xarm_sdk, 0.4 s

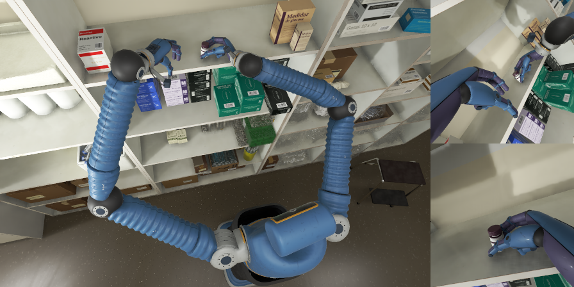R 757 176 1705, 39 81 -43, 92 -38 12, 29, tips 14 21 145, 24 65 142, 6 65 142, -9 35 58. L 619 318 1791, 35 -24 -90, -74 52 -43, 46, tips 14 -11 144, 24 -72 143, 6 -72 142, -9 -31 70. Camera -21 311 2400, 44 -11 -89, -21 -98 2
right.set_servo_cartesian([757.3, 176.4, 1705.0, 164.3, -63.2, 81.8])
right.set_gripper_position(216)
right.move_thumb(14.4, 20.5, 145.4)
right.move_index(23.7, 65.1, 142.4)
right.move_middle(6.5, 64.9, 142.3)
right.move_ring(-8.8, 35.0, 58.0)
left.set_servo_cartesian([618.8, 318.3, 1791.2, -154.8, 0.1, -125.1])
left.set_gripper_position(337)
left.move_thumb(14.4, -11.1, 144.3)
left.move_index(23.8, -72.1, 142.7)
left.move_middle(6.2, -72.2, 142.5)
left.move_ring(-8.6, -31.3, 70.4)

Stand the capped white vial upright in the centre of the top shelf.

right.set_servo_cartesian([806.7, 175.4, 1715.0, 163.3, -62.3, 69.5])
right.set_gripper_position(107)
right.move_thumb(15.1, 36.0, 145.3)
right.move_index(22.1, 53.4, 138.5)
right.move_middle(5.9, 55.3, 138.9)
right.move_ring(-8.8, 34.4, 58.5)
left.set_servo_cartesian([618.9, 318.9, 1791.4, -154.8, 0.1, -125.1])
left.set_gripper_position(336)
left.move_thumb(14.6, -11.6, 144.4)
left.move_middle(6.2, -72.3, 142.4)
left.move_ring(-8.6, -31.3, 70.5)
